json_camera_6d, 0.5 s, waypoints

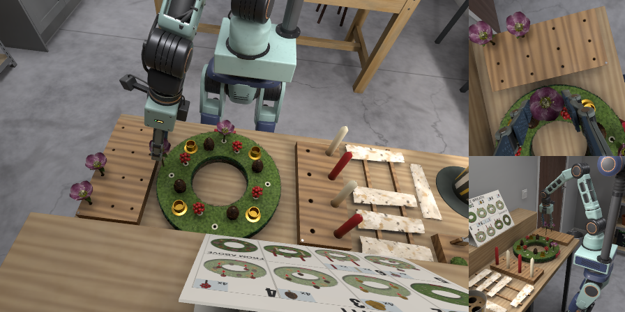R -189 -31 692, -28 51 81, 8 -83 55, 54. Base. Camera 716, 7 -55 -83
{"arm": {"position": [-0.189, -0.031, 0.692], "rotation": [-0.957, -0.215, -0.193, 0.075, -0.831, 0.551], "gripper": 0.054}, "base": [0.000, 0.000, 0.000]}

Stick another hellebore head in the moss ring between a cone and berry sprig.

{"arm": {"position": [-0.171, -0.018, 0.697], "rotation": [-0.959, -0.208, -0.193, 0.067, -0.827, 0.559], "gripper": 0.049}, "base": [0.000, 0.000, 0.000]}
